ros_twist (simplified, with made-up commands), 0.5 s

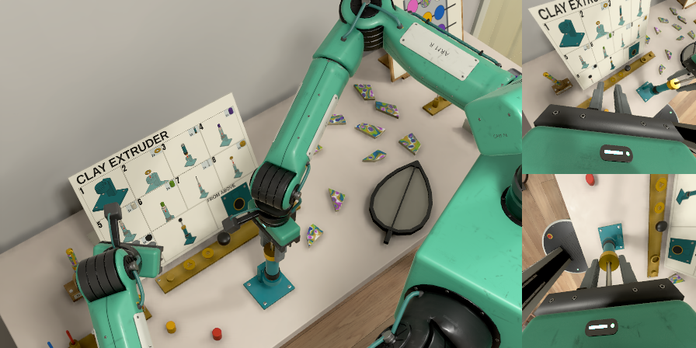R 446 47 959, 1 1 -100, 95 -30 0, 37. L 610 239 1057, 34 -62 -71, -87 -49 1, 20. Base. Camera 64 618 2044, 37 -51 -78, -81 -58 0

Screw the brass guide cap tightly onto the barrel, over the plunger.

right_twist: {linear: {x: -0.001, y: 0.000, z: 0.000}, angular: {x: 0.00, y: 0.01, z: -0.02}}
right_gripper: {position: 0.050}
left_twist: {linear: {x: 0.000, y: 0.000, z: 0.000}, angular: {x: 0.00, y: 0.00, z: 0.00}}
left_gripper: {position: 0.020}
cmd_vel: {linear: {x: 0.000, y: 0.000}, angular: {z: 0.000}}
